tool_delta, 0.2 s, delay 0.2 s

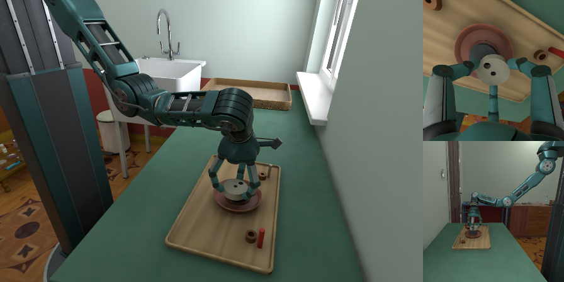R 69 394 481, 0 100 0, -38 0 -92, 57, tips 0 -37 152, 32 18 152, -32 18 152. Base. Camera 1223, 1 48 88, 100 -2 0

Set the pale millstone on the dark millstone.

R502474507501501502485t500509498i489493496m511494497 B500500500
